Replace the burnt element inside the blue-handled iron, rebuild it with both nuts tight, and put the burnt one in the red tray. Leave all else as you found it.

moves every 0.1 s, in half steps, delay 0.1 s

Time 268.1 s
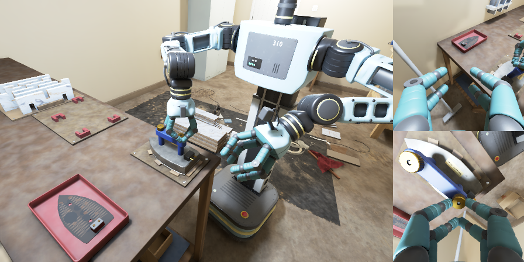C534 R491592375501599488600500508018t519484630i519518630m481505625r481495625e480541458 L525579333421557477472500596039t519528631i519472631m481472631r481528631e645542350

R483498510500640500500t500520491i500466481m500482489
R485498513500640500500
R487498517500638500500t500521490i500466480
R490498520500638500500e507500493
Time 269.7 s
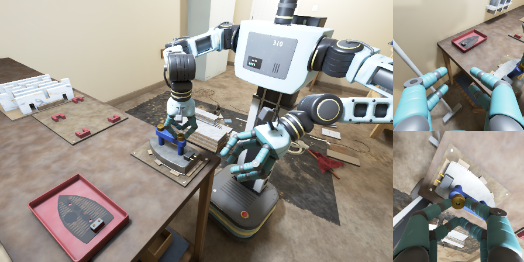C534 R491592384500599512400500499018t518482630i519517630m481505625r481495625e484546454 L525579333421558477472500596039t519528631i519472631m481472631r481528631e645542350

R516498491500638500500e501510502
R515498490500632500500
R510498493500592500500t500524488i500464477
R505498497500548500500
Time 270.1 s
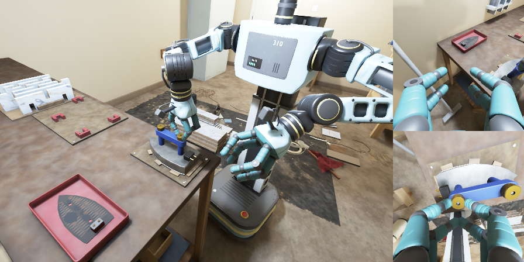C534 R494592382509599507439500579018t519482630i519517630m481505625r481495625e484548454 L525579333421557477472500596039t519528631i519472631m481472631r481528631e645542350

hold
hold
hold
R500498503499494498500t500519492i500471484m500483490r500517490
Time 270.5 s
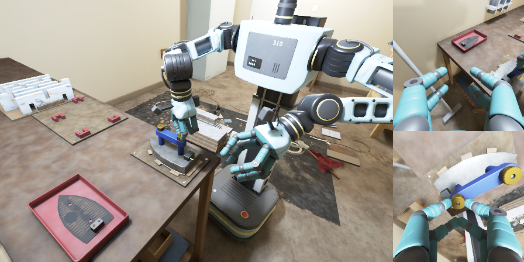C534 R495592382511599506457500590018t519483630i519517630m481505625r481495625e484549455 L525579333421557477472500596039t519528631i519472631m481472631r481528631e645542350

R499498506499484498500t500507498i500489496m500494497r500506497
R496498508500458500500t500499500i500501500m500501500r500499500
R494498512498430501500t500497500i500503500m500503500r500497500
R489498513498398501500t500496500i500504500m500504500r500496500
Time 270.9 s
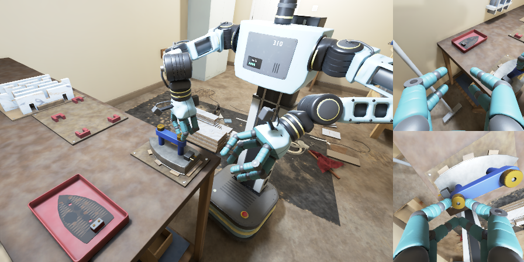C534 R495592382511599506452500588020t519482630i519518630m481506626r481494626e484549455 L525579333421557477472500596039t519528631i519472631m481472631r481528631e645542350

R485498513500374500500i500502500
R481498511500358500500e501480492
R480498510500352500500i500501500m500508503r500491503e498478497
R479500505500350500500t500499501i500502500m500511504r500489504e496478498
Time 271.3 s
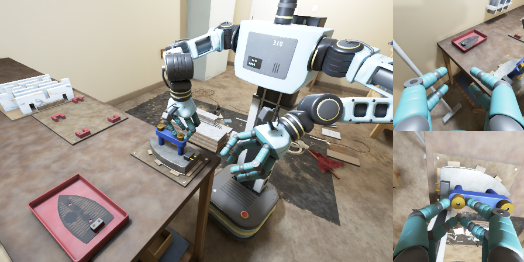C534 R492592384504599511406500534028t519478630i519522630m481510626r481490626e484547454 L525579333421557477472500596039t519528631i519472631m481472631r481528631e645542350

R480500500500350500500m500511504r500489504e496478501
R481498494500350500500m500508503r500492503
R483498490500352500500t499499500
R486498488500352500500i500501501m500503501r500497501
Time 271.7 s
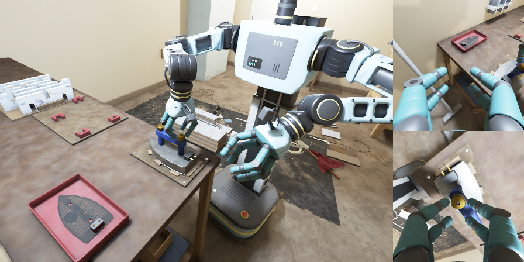C534 R489592383494599510415500448030t519477631i519523630m481521630r481479630e483543454 L525579333421557477472500596039t519528631i519472631m481472631r481528631e645542350

R491498484500352500500
R496498483498350501500
R499498481498350501500e491490509
R504500482500350500500e493492507
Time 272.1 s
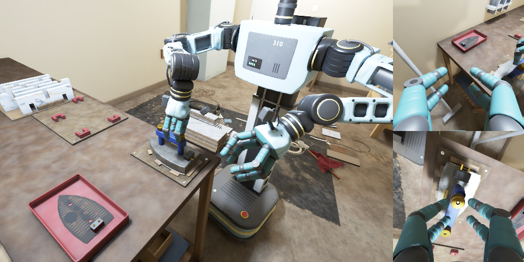C534 R487592380488599502486500401032t518476631i519524631m481523631r481477631e482542455 L525579333421557477472500596039t519528631i519472631m481472631r481528631e645542350

R508498484500352500500e493490507
R512500486500352500500e495498506
R515498490500350500500e495496506
R518500494500350500500
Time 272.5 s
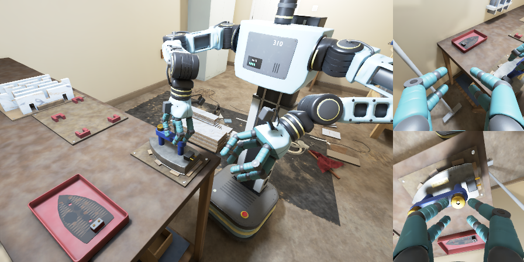C534 R488592377491599492568500427032t518476631i519524631m481524631r481477631e480541457 L525579333421557477472500596039t519528631i519472631m481472631r481528631e645541350

R520498498500350500500
R521498502500352500500
R522498506498352501500
R520500510499350498500e504502495
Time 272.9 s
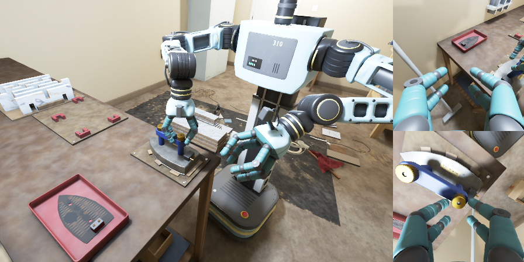C534 R491592375501599488600500508032t518476631i519524631m481524631r481477631e480541458 L525579333421557477472500596039t519528631i519472631m481472631r481528631e645542350

R518500514499358498500e504498495
R511498512500400500500
R506498508498448501500
hold
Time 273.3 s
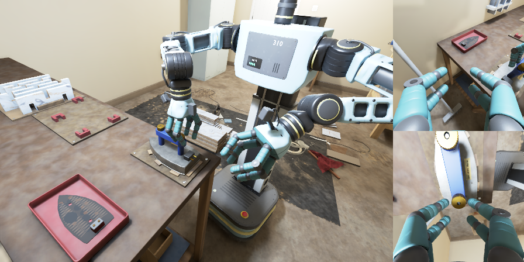C534 R495592377510599492563500578032t518476631i519524631m481524631r481477631e480541457 L525579333421557477472500596039t519528631i519472631m481472631r481528631e645541350

hold
R500500503500500500500
hold
hold
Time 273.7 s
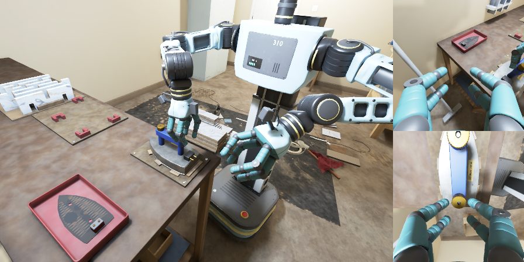C534 R495592377510599493557500582032t518476631i519524631m481524631r481477631e480541457 L525579333421557477472500596039t519528631i519472631m481472631r481528631e645541350

R501498504t500504500i500494500m500495500r500505500
R501498504500502500500
R499498506500504500500t500504501i500494500m500495500r500505500
R500498503500510500500t500504501i500495500m500495500r500504500
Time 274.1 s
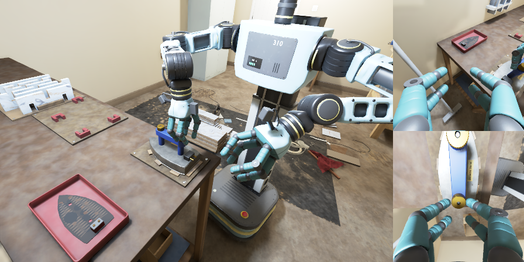C534 R495592377510599493557500582026t518479631i519521631m481521631r481480631e480541457 L525579333421557477472500596039t519528631i519472631m481472631r481528631e645541350

R494498499500538500500t500502500i500498499m500499500r500501500
R492498496500570500500t500515494i500475489m500477490r500522490
R488500494500606500500t500528485i500458473m500461474r500539475
R484498494500630500500t501530482i500455467m500461470r500539471e498494501
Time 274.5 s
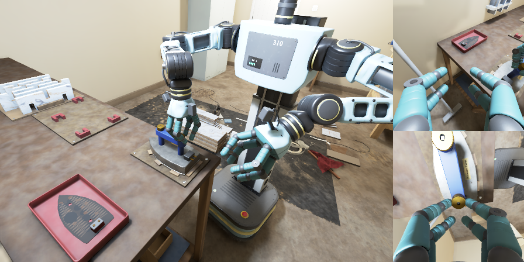C534 R494592376508599491577500564020t518482631i519518631m481507628r481492627e480541458 L525579333421557477472500596039t519528631i519472631m481472631r481528631e645541350

R482498498500644500500t501527486i500458472m500473481r500527481
R480496502500648500500t500524488i500461476m500477485r500524485
R480496507500648500500t500523489i500462478m500478486r500522486
R481496511498648501500t500522490i500463479m500479487r500521487
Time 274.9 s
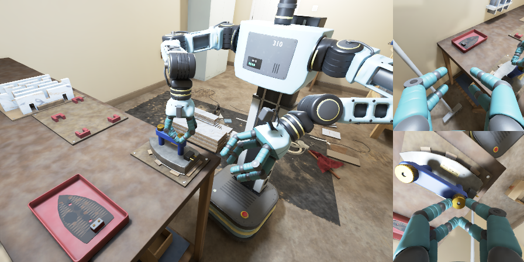C534 R490592375499599488599500486018t519483630i519518631m481505626r481495626e480541458 L525579333421558477472500596039t519528631i519472631m481472631r481528631e645542350

R483498514498650501500t500521491i500465481m500480488r500519488e505498494
R486498518500650500500t500519491i500466482m500482489r500518489
R491498521500650500500t500518492i500468484m500483490r500516491
R494498522500648500500t500518493i500469485m500484491r500515492
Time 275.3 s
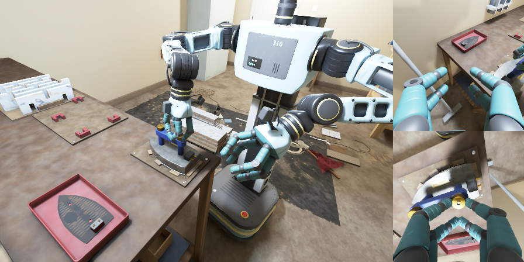C534 R487592378490599494551500414019t519483630i519518631m481505627r481495626e480541457 L525578333421557477472500596039t519528631i519472631m481472631r481528631e645542350

R497498524500648500500t500517493i500470485m500485492e511504485
R503498525500650500500r500515492e511504485
R507498524500650500500t500517493i500472486m500486492r500514492e511506485
R512498521500650500500i500472487m500486493r500513493e511508487
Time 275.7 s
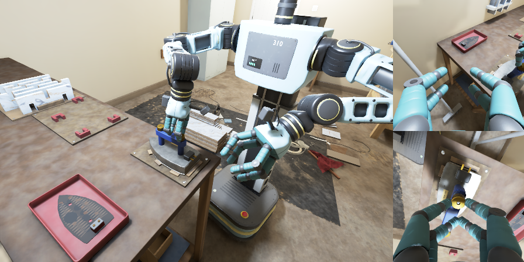C534 R487592381489599504466500406019t519482630i519518631m481505627r481495627e482542455 L525579333421557477472500596039t519528631i519472631m481472631r481528631e645541350

R516498518500648500500t500516494i500473487m500487493
R518498514500648500500r500512494
R520498510500648500500
R519498506500642500500t500515494i501474488m500488494r500511494
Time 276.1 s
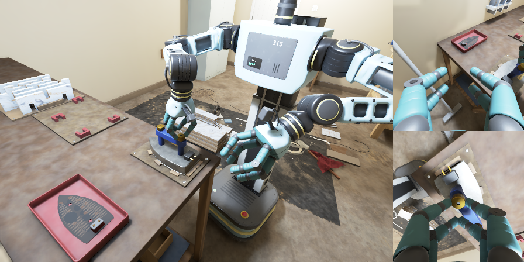C534 R490592384496599511406500467019t518482631i519518631m481506627r481494627e483544454 L525579333421558477472500596039t519528631i519472631m481472631r481528631e645542350

R515498504500600500500i501475489m500489495r500511495
R508498504500554500500r500510495
Rt501515495
Rt501514495i500477490m500490495
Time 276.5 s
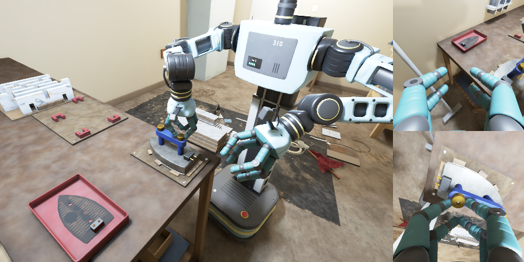C534 R492592384503599512402500521019t518482631i519517631m481506628r481494627e484546454 L525579333421557477472500596039t519528631i519472631m481472631r481528631e645542350

Rm500491495r500509495
R501498502500502500500t501512496i500480492m500493497r500507497
R501498502500510500500
R503498500500526500500m500494497r500506497
R507498500500556500500t500511496i500481492e500498500
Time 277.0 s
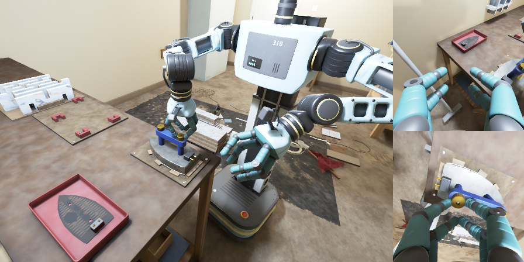C534 R492592384503599512403500525019t518482631i519517631m481506628r481494628e484546454 L525579333421557477472500596039t519528631i519472631m481472631r481528631e645542350

R510498497500578500500i500482493m500495497r500505497
R509498499498566501500
Rm500494497r500506497
Rt501513495i500478491m500492496r500508496
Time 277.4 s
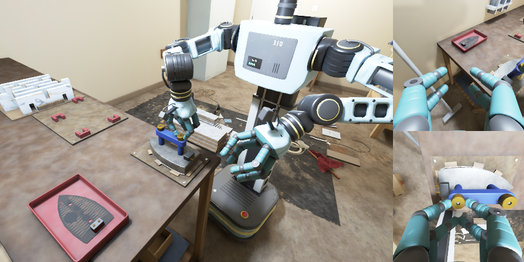C534 R494592383507599510419500558020t517482631i519518631m481506627r481494627e484547454 L525579333421557477472500596039t519528631i519472631m481472631r481528631e645542350

R501498502500504500500t501514495i500477490m500490495r500510495
hold
hold
R498498501499492498500t501510497i500482493m500493497r500507497
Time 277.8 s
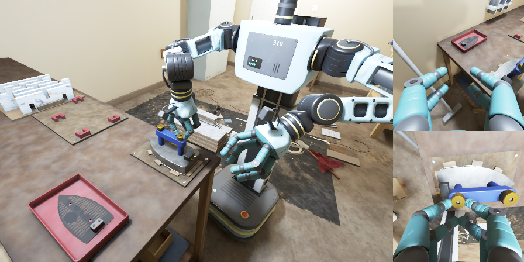C534 R494592384507599510421500561019t517482631i519517631m481506627r481494627e484547454 L525579333421557477472500596039t519528631i519472631m481472631r481528631e645542350

R497498502499482498500t500504499i500494498m500498499r500502499
R493498505500458500500t500499500i500501500m500501500r500499500
R492498506498432501500t500497500i500503500m500503500r500497500
R487500507498406501500t500495500i500505500m500505500r500495500
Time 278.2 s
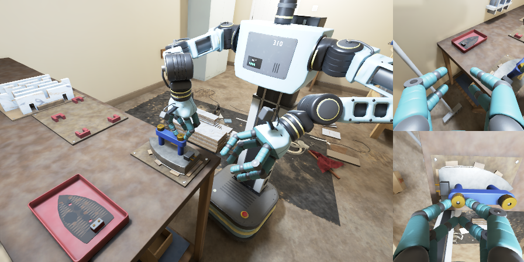C534 R493592384506599511413500549023t517480631i519519632m481507628r481493628e484547454 L525579333421557477472500596039t519528631i519472631m481472631r481528631e645542350

R485500506500390500500t501494500i500506500m500512502r500488502
R483498504500382500500t501497500i500504500m500513503r500487503
R483498500500380500500t501500500i500501500m500511503r500489503e499484498
R483498497500380500500m500507502r500493502e497482500
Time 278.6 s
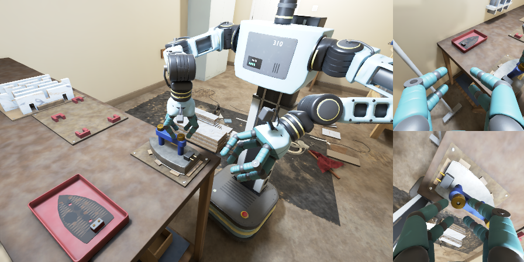C534 R491592384499599512400500495033t518475631i519524632m481516629r481484629e484545454 L525579333421557477472500596039t519528631i519472631m481472631r481528631e645542350

R485500496500380500500e496484501
R487498492500380500500e495484503
R489498491500380500500m500502500
R492498489500380500500r500499500
